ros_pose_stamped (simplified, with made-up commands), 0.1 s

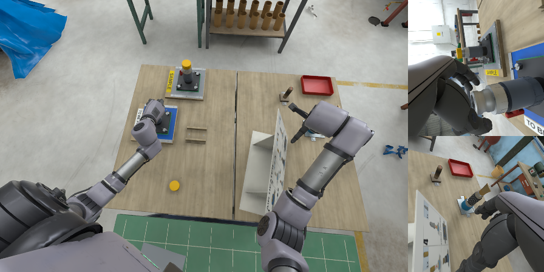R 621 -128 317, -13 -4 -99, 94 -33 -11, 96, tips 15 -12 123, 26 105 124, 5 106 125, -16 106 122, -40 102 103. L 418 482 173, 15 77 -61, -98 18 -2, 63, tips 15 -8 124, 24 -86 125, 5 -86 125, -11 -40 65, -27 -38 59. Base. Camera 206 32 924, 30 21 -93, 57 -82 0
right_pose: {position: {x: 0.6210, y: -0.1281, z: 0.3169}, orientation: {x: -0.812, y: -0.580, z: 0.062, w: 0.022}}
right_gripper: {position: 0.0960}
right_thumb: {thumb_x: 0.0150, thumb_y: -0.0121, thumb_z: 0.1231}
right_index: {index_x: 0.0259, index_y: 0.1054, index_z: 0.1244}
right_middle: {middle_x: 0.0050, middle_y: 0.1063, middle_z: 0.1253}
right_ring: {ring_x: -0.0161, ring_y: 0.1062, ring_z: 0.1217}
right_little: {little_x: -0.0397, little_y: 0.1020, little_z: 0.1032}
left_pose: {position: {x: 0.4178, y: 0.4823, z: 0.1731}, orientation: {x: -0.579, y: 0.687, z: 0.275, w: 0.342}}
left_gripper: {position: 0.0632}
left_thumb: {thumb_x: 0.0148, thumb_y: -0.0078, thumb_z: 0.1242}
left_index: {index_x: 0.0241, index_y: -0.0861, index_z: 0.1252}
left_middle: {middle_x: 0.0050, middle_y: -0.0859, middle_z: 0.1253}
left_ring: {ring_x: -0.0113, ring_y: -0.0403, ring_z: 0.0652}
left_little: {little_x: -0.0272, little_y: -0.0382, little_z: 0.0586}
base: {forward: 0.0000, left: 0.0000, turn_left: 0.000}

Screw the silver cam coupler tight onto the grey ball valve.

right_pose: {position: {x: 0.6210, y: -0.1281, z: 0.3170}, orientation: {x: -0.812, y: -0.580, z: 0.062, w: 0.022}}
right_thumb: {thumb_x: 0.0150, thumb_y: -0.0120, thumb_z: 0.1231}
right_ring: {ring_x: -0.0161, ring_y: 0.1062, ring_z: 0.1218}
left_pose: {position: {x: 0.4177, y: 0.4816, z: 0.1746}, orientation: {x: -0.579, y: 0.687, z: 0.275, w: 0.342}}
left_gripper: {position: 0.0626}
left_thumb: {thumb_x: 0.0149, thumb_y: -0.0081, thumb_z: 0.1243}
left_index: {index_x: 0.0239, index_y: -0.0852, index_z: 0.1254}
left_middle: {middle_x: 0.0050, middle_y: -0.0857, middle_z: 0.1254}
left_ring: {ring_x: -0.0114, ring_y: -0.0403, ring_z: 0.0654}
left_little: {little_x: -0.0275, little_y: -0.0384, little_z: 0.0588}
